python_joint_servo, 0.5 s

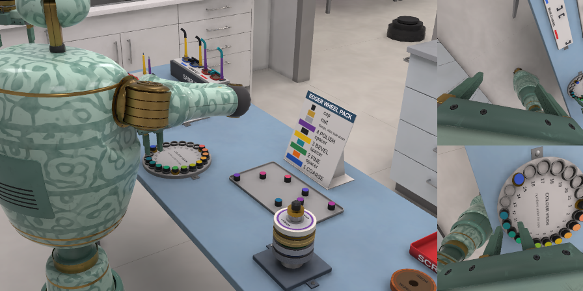R joints 79 23 -93 112 106 -105 66, 366 -48 71, 0 0 -100, 84 -54 0, 32. L joints 156 74 -134 95 153 -131 77, 394 484 336, 0 0 -100, 23 -97 0, 110. Torso joints 386. Base. Camera -941 -879 911, 80 37 -47, 42 -91 0
right.servo_j([1.374, 0.400, -1.621, 1.953, 1.851, -1.839, 1.145])
right.gripper.move(0.032)
left.servo_j([2.716, 1.293, -2.344, 1.658, 2.671, -2.280, 1.351])
left.gripper.move(0.110)
torso.move(0.386)
base.move(0.000, 0.000, 0.000)

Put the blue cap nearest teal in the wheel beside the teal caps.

right.servo_j([1.389, 0.826, -1.600, 2.201, 1.855, -1.801, 1.037])
left.servo_j([2.717, 1.293, -2.345, 1.659, 2.672, -2.281, 1.353])
